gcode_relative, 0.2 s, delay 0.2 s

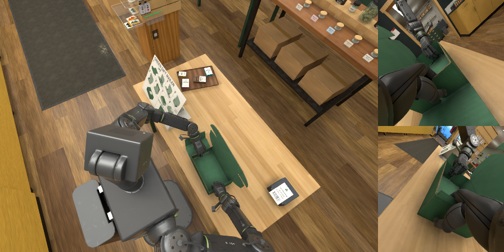R 361 -112 26, -4 7 -100, 25 97 6, 14, tips 13 27 102, 18 53 104, 3 56 104, -11 61 102, -23 62 92. L 392 121 32, -2 -20 -98, 1 98 -20, 0, tips 11 -34 103, 21 -42 106, 5 -44 106, -9 -36 47, -18 -35 42. Base. Camera 132 -170 1219, 23 38 -90, 87 -50 1

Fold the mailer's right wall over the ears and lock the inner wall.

T1 G91 G1 X0.1 Y-0.9 Z-3.4 A0.0 B0.0 C0.0 S0.0
T1 M100 (thumb) 0.5 1.5 0.2
T1 M100 (index) -0.6 -2.5 0.5
T1 M100 (middle) -0.1 -1.3 0.1
T1 M100 (ring) 0.0 -1.0 0.0
T2 G91 G1 X-0.3 Y-0.1 Z0.2 A0.0 B0.0 C0.0 S0.1
